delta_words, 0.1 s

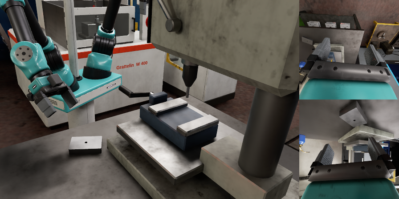R -258 383 722, 60 72 -36, 37 16 92, 94. L 25 138 1169, 0 100 0, 88 0 47, 94. Camera 520, 2 43 90, 100 -5 0

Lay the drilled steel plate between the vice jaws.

R left 1 down 25 near 8 tipaway 1 ccw 8 tipright 3 L right 0
